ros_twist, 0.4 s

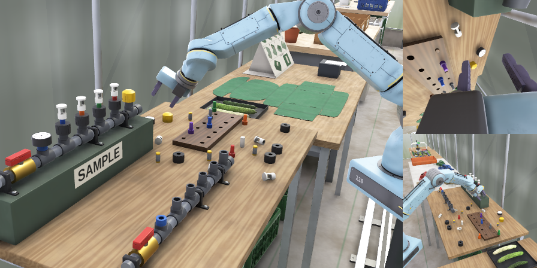R 672 -367 142, 30 -45 -84, 76 -41 50, 54. Base. Camera 1078 882 571, -35 -86 -37, -93 36 5

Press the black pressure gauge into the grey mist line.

twist: {linear: {x: -0.015, y: -0.233, z: -0.027}, angular: {x: -0.81, y: 0.84, z: 1.03}}
gripper: {position: 0.054}
cmd_vel: {linear: {x: 0.000, y: 0.000}, angular: {z: 0.000}}
